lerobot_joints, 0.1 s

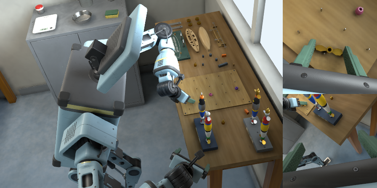R joints 64 87 -37 123 125 -54 -27, 419 -277 1071, 27 75 -60, 83 -50 -26, 110. L joints 111 37 -116 130 43 -98 135, 438 224 886, 51 38 -77, 59 -81 0, 57. Torso joints 444. Base. Camera 392 -972 2126, -12 71 -70, 99 1 -15
{"right_j1.pos": 63.6, "right_j2.pos": 86.6, "right_j3.pos": -36.7, "right_j4.pos": 122.7, "right_j5.pos": 125.4, "right_j6.pos": -53.8, "right_j7.pos": -27.0, "right_grip.pos": 100, "left_j1.pos": 110.8, "left_j2.pos": 37.5, "left_j3.pos": -116.1, "left_j4.pos": 129.5, "left_j5.pos": 42.9, "left_j6.pos": -97.9, "left_j7.pos": 135.0, "left_grip.pos": 52, "t1.pos": 444.1, "forward.pos": 0.0, "left.pos": 0.0, "turn_left.pos": 0.0}

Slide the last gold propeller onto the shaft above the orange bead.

{"right_j1.pos": 63.5, "right_j2.pos": 86.6, "right_j3.pos": -36.8, "right_j4.pos": 122.7, "right_j5.pos": 125.4, "right_j6.pos": -53.7, "right_j7.pos": -27.1, "right_grip.pos": 100, "left_j1.pos": 113.7, "left_j2.pos": 37.6, "left_j3.pos": -113.3, "left_j4.pos": 131.1, "left_j5.pos": 47.2, "left_j6.pos": -99.8, "left_j7.pos": 132.8, "left_grip.pos": 49, "t1.pos": 444.7, "forward.pos": 0.0, "left.pos": 0.2, "turn_left.pos": 0.0}
